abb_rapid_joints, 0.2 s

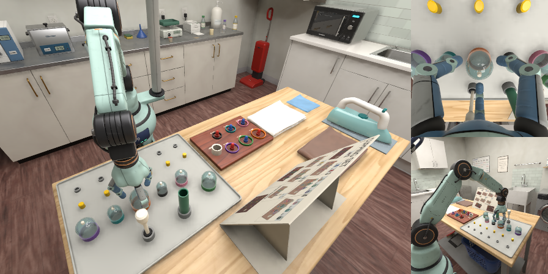R joints 16 25 90 3 56 -78, 491 -145 68, -1 0 -100, 50 87 0, 70, tips 0 -43 146, 37 22 146, -37 22 146. Torso joints 204. Base. Camera 872 -198 588, -60 47 -65, 60 80 4
MoveAbsJ [16.3,24.7,90.1,3.4,55.8,-78.0], vmax, fine, tool0;
g_MoveTo 70.1;
Set_thumb [0.0,-43.1,146.2];
Set_index [37.1,21.9,146.4];
Set_middle [-37.1,21.8,146.2];
Set_torso [204.3];
Set_base [0.0,0.0,0.0];

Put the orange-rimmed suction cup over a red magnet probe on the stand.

MoveAbsJ [16.2,25.9,91.0,3.5,53.6,-78.0], vmax, fine, tool0;
Set_thumb [0.0,-42.8,146.0];
Set_index [37.1,22.0,146.3];
Set_middle [-37.6,21.3,146.0];
Set_base [-0.1,0.0,0.0];
